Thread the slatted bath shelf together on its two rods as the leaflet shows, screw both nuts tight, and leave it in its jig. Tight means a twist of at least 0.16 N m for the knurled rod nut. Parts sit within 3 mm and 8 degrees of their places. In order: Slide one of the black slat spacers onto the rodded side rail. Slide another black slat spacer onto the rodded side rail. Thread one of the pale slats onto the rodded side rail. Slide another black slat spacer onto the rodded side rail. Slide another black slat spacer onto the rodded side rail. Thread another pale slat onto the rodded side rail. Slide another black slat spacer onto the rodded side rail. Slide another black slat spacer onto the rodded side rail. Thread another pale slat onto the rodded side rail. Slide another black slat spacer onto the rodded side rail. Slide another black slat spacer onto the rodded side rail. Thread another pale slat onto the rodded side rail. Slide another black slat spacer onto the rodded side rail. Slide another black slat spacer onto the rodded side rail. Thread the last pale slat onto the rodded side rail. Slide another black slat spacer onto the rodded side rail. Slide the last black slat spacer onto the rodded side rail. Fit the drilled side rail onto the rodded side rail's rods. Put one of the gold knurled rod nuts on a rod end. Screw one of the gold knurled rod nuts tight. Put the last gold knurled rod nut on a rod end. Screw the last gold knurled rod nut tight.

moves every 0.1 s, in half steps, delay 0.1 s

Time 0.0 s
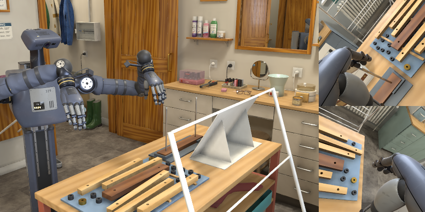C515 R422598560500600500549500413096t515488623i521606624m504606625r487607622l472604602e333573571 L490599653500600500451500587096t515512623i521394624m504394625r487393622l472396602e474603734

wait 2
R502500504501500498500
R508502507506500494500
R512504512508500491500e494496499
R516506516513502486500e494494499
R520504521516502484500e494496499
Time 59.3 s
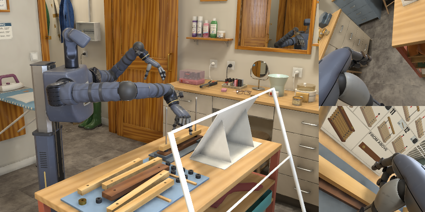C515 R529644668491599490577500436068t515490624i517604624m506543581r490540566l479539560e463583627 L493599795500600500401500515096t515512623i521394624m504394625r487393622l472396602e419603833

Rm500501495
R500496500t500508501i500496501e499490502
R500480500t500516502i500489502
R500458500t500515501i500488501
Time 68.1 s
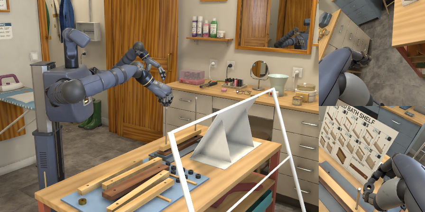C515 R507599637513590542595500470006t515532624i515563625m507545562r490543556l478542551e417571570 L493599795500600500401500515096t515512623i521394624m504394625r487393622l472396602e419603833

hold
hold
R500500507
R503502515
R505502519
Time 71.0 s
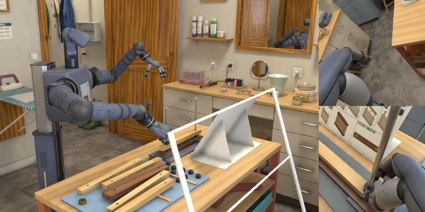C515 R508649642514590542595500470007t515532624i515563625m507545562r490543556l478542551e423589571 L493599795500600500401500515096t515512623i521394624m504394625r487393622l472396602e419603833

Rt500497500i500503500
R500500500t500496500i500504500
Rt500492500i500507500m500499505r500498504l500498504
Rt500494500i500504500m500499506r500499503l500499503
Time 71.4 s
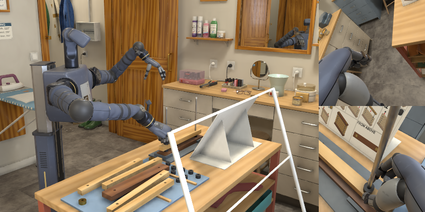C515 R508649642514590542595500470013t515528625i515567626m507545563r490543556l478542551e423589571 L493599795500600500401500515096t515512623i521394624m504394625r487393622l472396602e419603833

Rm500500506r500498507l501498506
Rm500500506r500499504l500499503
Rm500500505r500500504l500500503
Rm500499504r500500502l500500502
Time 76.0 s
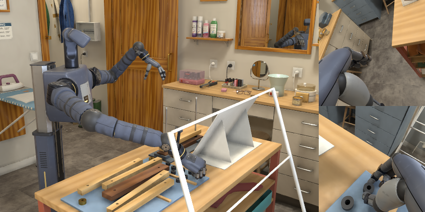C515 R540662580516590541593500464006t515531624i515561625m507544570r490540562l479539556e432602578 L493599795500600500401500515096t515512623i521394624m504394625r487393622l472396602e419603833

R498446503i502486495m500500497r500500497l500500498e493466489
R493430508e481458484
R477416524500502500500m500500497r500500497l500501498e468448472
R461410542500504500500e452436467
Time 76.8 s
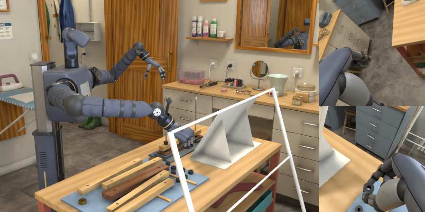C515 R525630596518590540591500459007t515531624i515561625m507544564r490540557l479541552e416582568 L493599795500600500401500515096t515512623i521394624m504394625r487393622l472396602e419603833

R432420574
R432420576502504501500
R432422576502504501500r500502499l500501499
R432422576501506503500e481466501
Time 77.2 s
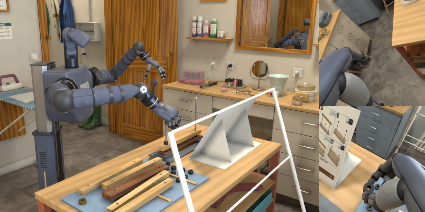C515 R511614611520590539590499456007t515531624i515561625m507545563r490542556l478541551e407577565 L493599795500600500401500515096t515512623i521394624m504394625r487393622l472396602e419603833

R443422582501506503500
R457426590501504503500
R491444603499504502500
R526462610499506502500
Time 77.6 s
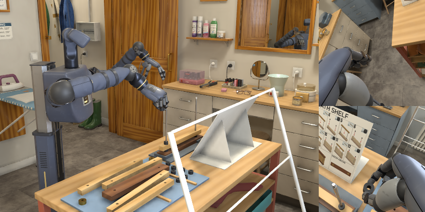C515 R502599630522590538587499451007t515531624i515561625m507545563r490543556l478542550e411568569 L493599795500600500401500515096t515512623i521394624m504394625r487393622l472396602e419603833

R557482609502506501500e599448569
R574496603502504501500e600458579
R581500600500504500500e598470587
R580502597500506500500e593480594
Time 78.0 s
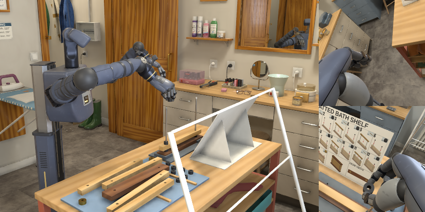C515 R517597652522590537585500448007t515531624i515561625m507545563r490543556l478542550e432559585 L493599795500600500401500515096t515512623i521394624m504394625r487393622l472396602e419603833

R583504597501506498500e586488599
R583504597501506498500e579494606
R579506595500506500500e568502607
R573504589e559506606
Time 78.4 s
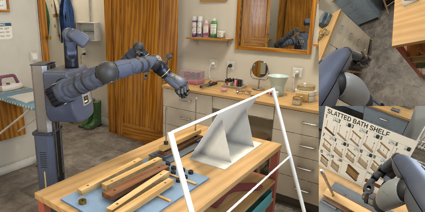C515 R536598675523590536583501444007t515531624i515561625m507545563r490543556l478542550e449557607 L493599795500600500401500515096t515512623i521394624m504394625r487393622l472396602e419603833

R562506576501502498500
R551508560
R537510540
R524506526
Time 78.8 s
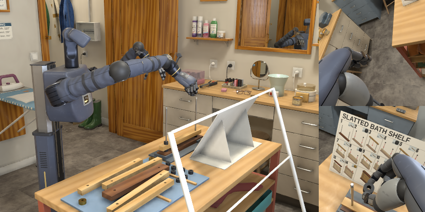C515 R545599687524590536583501444007t515531624i515561625m507545563r490543556l478542550e457560624 L493599796500600500401500515096t515512623i521394624m504394625r487393622l472396602e419603833

R514502513
hold
hold
R498500499
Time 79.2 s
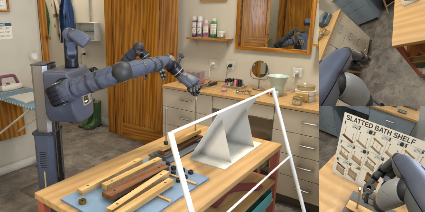C515 R546599688524590536583500444007t515531624i515561625m507545563r490543556l478542550e458561626 L493599795500600500401500515096t515512623i521394624m504394625r487393622l472396602e419603833

hold
hold
R509502512
R517504522
R516506521
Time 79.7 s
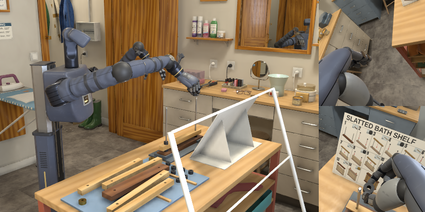C515 R548600690524590537583500444007t515531624i515561625m507545563r490543556l478542550e459562629 L493599795500600500401500515096t515512623i521394624m504394625r487393622l472396602e419603833

R507506511
R502506501
R499506497
R499508497
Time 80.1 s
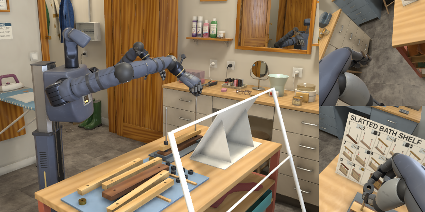C515 R549601692524590536583500444007t515531624i515561625m507545563r490543556l478542550e459563631 L493599795500600500401500515096t515512623i521394624m504394625r487393622l472396602e419603833

R500510500
R500516500
R500524500
R500538500e503510499
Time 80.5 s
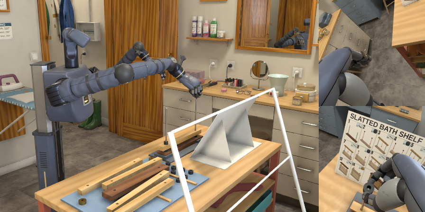C515 R549604692524590536583500444007t515531624i515561625m507545563r490543556l478542550e460565630 L493599796500600500401500515096t515512623i521394624m504394625r487393622l472396602e419603833

R500554500e504516498
R500572500e507528495
R500584500e509534496
R498592499
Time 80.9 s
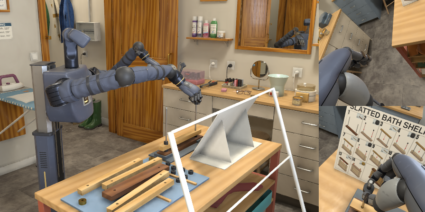C515 R549617692524590536583500444007t515531624i515561625m507545563r490543556l478542550e461570630 L493599795500600500401500515096t515512623i521394624m504394625r487393622l472396602e419603833

R498594499
R501592498
R500588500
R500576500e507536508
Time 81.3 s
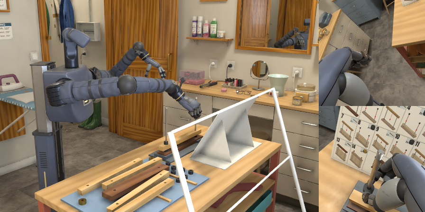C515 R549636692524590537583500444007t515531624i515561625m507545563r490543556l478542550e463580630 L493599795500600500401500515096t515512623i521394624m504394625r487393622l472396602e419603833

R498562499
R500542500
R500528500t501511497i502490497
R500512500t500504499i500497499
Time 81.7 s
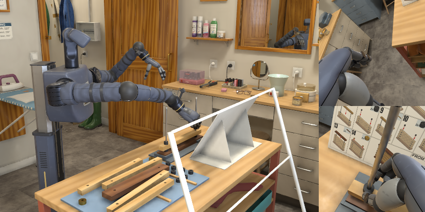C515 R549648692524590537583501444007t515531624i515561625m507545563r490543556l478542550e464585631 L493599795500600500401500515096t515512623i521394624m504394625r487393622l472396602e419603833

Rt500499500i500501500
Rt500498500i500502500
Rt500497500i500503500
Rt500496500i500504500
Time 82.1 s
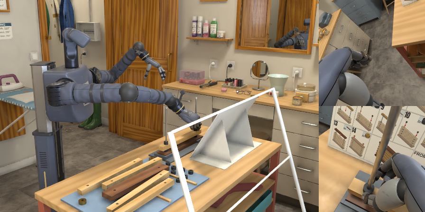C515 R549649692524590537583500444010t515529624i515563625m507545563r490543556l478542550e464586631 L493599795500600500401500515096t515512623i521394624m504394625r487393622l472396602e419603833

Rt500494500i500507500m500499505r500498504l500498504
Rm500499506r500499504l501497504
Rm499500506r500498507l500499504
Rt500499500m499500506l500500502
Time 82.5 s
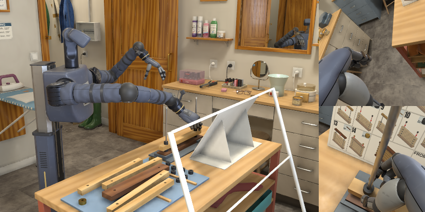C515 R549649692524590537583500444019t515523624i515570625m507544568r490541559l478540554e464586631 L493599795500600500401500515096t515512623i521394624m504394625r487393622l472396602e419603833

R498498496m499500505r500500504l500500502
R490486485m500499504r500500502
R483472474m500500502r500500502l500500502
R479464469
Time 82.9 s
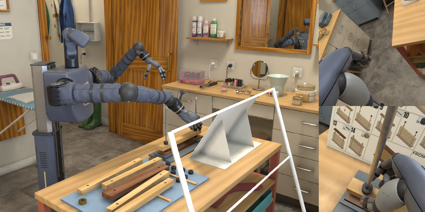C515 R548647690525590536583500444020t515523624i516571625m506543573r490541564l478540556e463583627 L493599796500600500401500515096t515512623i521394624m504394625r487393622l472396602e419603833

R479466472m500500501r500500502l500500502
R487478483e493480480
Rl501499502e498486496
R500500500
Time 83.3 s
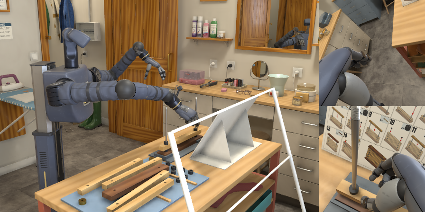C515 R545642685525590537583500444019t515523624i516571625m506543574r490540566l478540558e461579622 L493599795500600500401500515096t515512623i521394624m504394625r487393622l472396602e419603833

hold
hold
Rt500497501i500505501m500500504
Rt500486502i502516502m499505523
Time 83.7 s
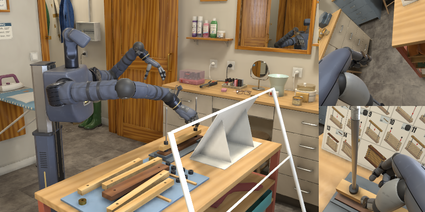C515 R545642685524590537583500444020t515522624i516571626m506543574r490540566l479539559e461579622 L493599795500600500401500515096t515512623i521394624m504394625r487393622l472396602e419603833

Rt500474501i505526501m498528544
Rt500472499i507527498m498552545
Rt500478497i506518497m501552527
Ri504509497m502537507
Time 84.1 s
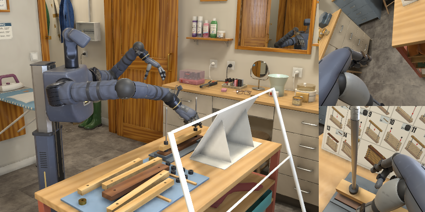C515 R545642685524590537583500444079t515495625i521600626m504579623r490540566l479539559e461579622 L493599795500600500401500515096t515512623i521394624m504394625r487393622l472396602e419603833

Rm502518500
hold
R498498499t500504501i500497500m500495500
R494482494t500513502i500490500m500489500
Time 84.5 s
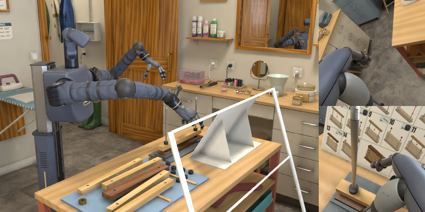C515 R545642685524590537583500444096t515488623i523602626m506605626r490540566l479539559e461579622 L493599795500600500401500515096t515512623i521394624m504394625r487393622l472396602e419603833

R489462487t500516501m500489499
R484440479m500488500
R479422472t500509499i500493499m500488500
R473402466t500512500i500490500m500488501e472442461
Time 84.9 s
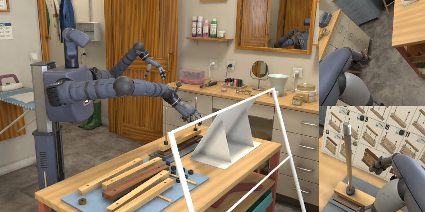C515 R542632682525590537583500444072t515504624i523591626m506590625r490540566l479539559e458573616 L493599795500600500401500515096t515512623i521394624m504394625r487393622l472396602e419603833

R467388462t500514500i500489500m500488500e464432458
R464380458t500512500i500489500m500488500
R461384456499500502500t500509500i500489500m500494500
R449404440496502502500t500502500i500495500m500495500
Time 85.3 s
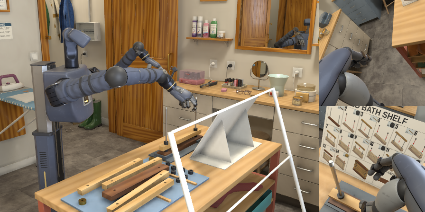C515 R535609674525590536582500443043t515518624i523578626m506575626r490540566l479539559e450560607 L493599795500600500401500515096t515512623i521394624m504394625r487393622l472396602e419603833

R438428424493502505500t500502500i500495500m500497500e441460438
R425460410491502508500m500498499e435470432
R417486403487502511500t500506499i500495499m500496499r500500498l500500499e429484426
R414500401487502511500t500501500i500498500m500499500r500500499l501500500e428498425
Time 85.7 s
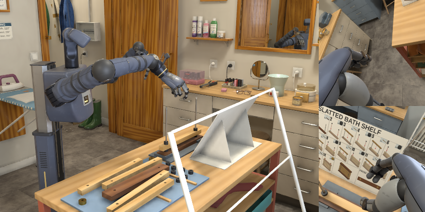C515 R521596657522592531582500442035t515521624i523571626m506572625r490540566l479539559e436554592 L493599795500600500401500515096t515512623i521394624m504394625r487393622l472396602e419603833

R414504401487504511500i500501500l500500501e424506428
R414512401487504511500r500500501l500500501e422514431
R415522404487502511500m500501500e422522436
R419540409487502511500e425532442
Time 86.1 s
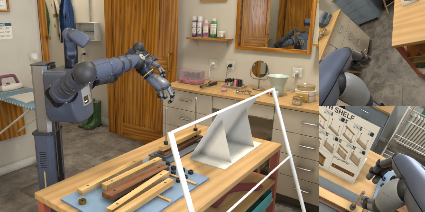C515 R503597636517596522580500440034t515522624i523571626m506571625r490540566l479539560e420556577 L493599795500600500401500515096t515512623i521394624m504394625r487393622l472396602e419603833

R421556413486504513500e429542447
R423564414486504513500e428546453
R424566416487504511500
R426568417487504511500
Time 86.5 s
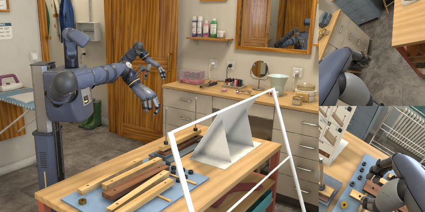C515 R486609617510599512579500438034t515522624i523572626m506571625r490540566l479539560e403566566 L493599795500600500401500515096t515512623i521394624m504394625r487393622l472396602e419603833

R423568418487504511500
R423566418487504511500
R426566417487504511500
R426566417488502512500
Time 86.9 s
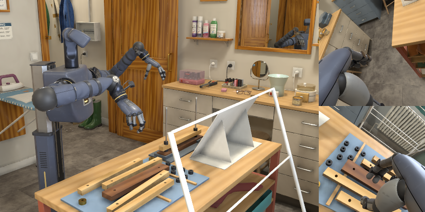C515 R467625597502600501577499436034t515522624i523572626m506571625r490540566l479539560e385582560 L493599795500600500401500515096t515512623i521394624m504394625r487393622l472396602e419603833

R425568419488502512500
R429572426487504511500
R441576435487504511500e426554515
R461578456e444536513
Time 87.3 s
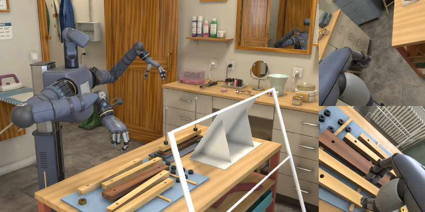C515 R454638582495600494576500435034t515522624i523572626m506571625r490540566l479539560e365596562 L493599795500600500401500515096t515512623i521394624m504394625r487393622l472396602e419603833

R479574476e464512509
R492560491
R497542498
R500520500
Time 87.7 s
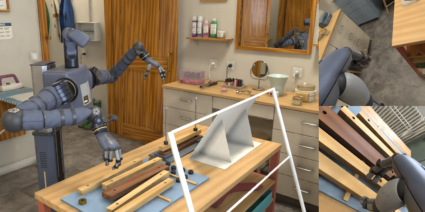C515 R449652578493599492576500434034t515522624i523572626m506571625r490540566l479539560e361597563 L493599795500600500401500515096t515512623i521394624m504394625r487393622l472396602e419603833

hold
hold
hold
R504516500499500502500
R506530501e521480491
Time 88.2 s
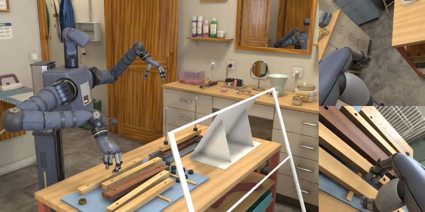C515 R450654578493599492575500434034t515522624i523572626m506571625r490540566l479539560e362596563 L493599795500600500401500515096t515512623i521394624m504394625r487393622l472396602e419603833

R504528500
R502516501
R500506500
R497504501
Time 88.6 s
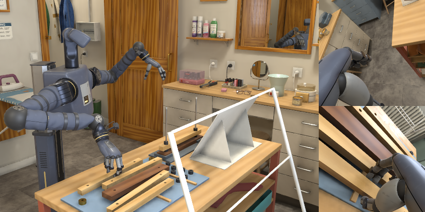C515 R450659578492599491575500434034t515522624i523572626m506571625r490540566l479539560e364594562 L493599795500600500401500515096t515512623i521394624m504394625r487393622l472396602e419603833

R496504502500500500500
R495502504m501501501
R493502505
R493502505
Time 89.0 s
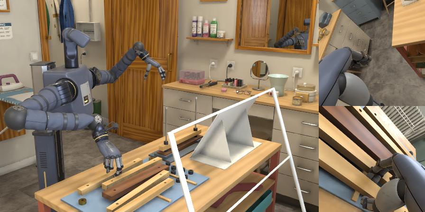C515 R450659578493599491575499434035t515522624i523572626m506572626r490540566l479539560e363594562 L493599795500600500401500515096t515512623i521394624m504394625r487393622l472396602e419603833

hold
Ri500499500
Rm500499499
R500498500
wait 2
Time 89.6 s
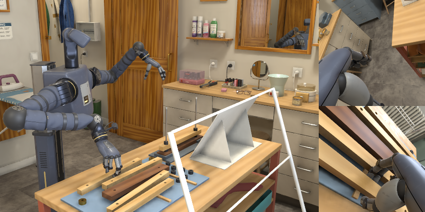C515 R449659579492599491575500434035t515522624i523571626m507572625r490540566l479539560e363594562 L493599795500600500401500515096t515512623i521394624m504394625r487393622l472396602e419603833

hold
R501496498
R502494497500498500500
R502500497
R501510498
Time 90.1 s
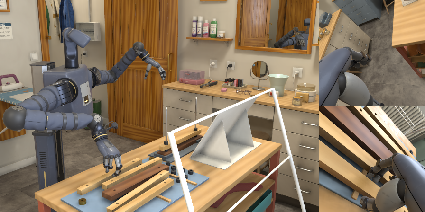C515 R449658578492599491576500435034t515522624i523571626m507572625r490540566l479539560e363594562 L493599795500600500401500515096t515512623i521394624m504394625r487393622l472396602e419603833

hold
hold
Rm500501501
R498504499t500504500i500495500m500497501
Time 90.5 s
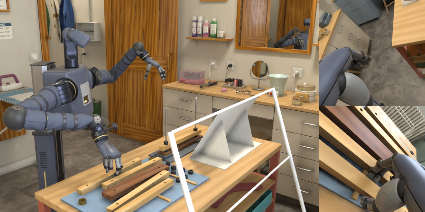C515 R449659578493599491576499435034t515522624i523571626m507571625r490540566l479539560e363594562 L493599796500600500401500515096t515512623i521394624m504394625r487393622l472396602e419603833

Rt500505500i500494500m500496501
Rt500505500i500494500m500495500
Rt500505500i500500499m500494500
Rt500500499i500498500m500499500
